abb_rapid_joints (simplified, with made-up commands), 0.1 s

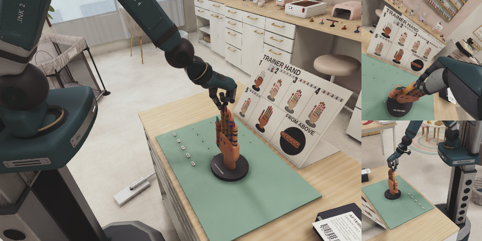R joints -13 25 125 -8 10, 546 134 261, 0 11 -99, 100 9 1, 0, tips 15 41 123, 17 51 125, 6 44 66. Torso joints 719. Base. Camera 465 -512 685, -7 81 -58, 99 0 -12
MoveAbsJ [-13.0,24.9,125.2,-7.8,10.0], v10, fine, tool0;
g_MoveTo 0.0;
Set_thumb [14.6,41.3,123.4];
Set_index [17.3,51.1,125.2];
Set_middle [6.5,43.7,66.2];
Set_torso [718.6];
Set_base [0.0,0.0,0.0];

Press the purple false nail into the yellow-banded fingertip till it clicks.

MoveAbsJ [-13.0,26.2,124.9,-8.3,9.9], v60, fine, tool0;
Set_thumb [18.2,64.5,112.2];
Set_index [21.7,26.1,111.9];
Set_middle [6.4,43.7,64.5];
Set_base [0.2,0.0,0.0];
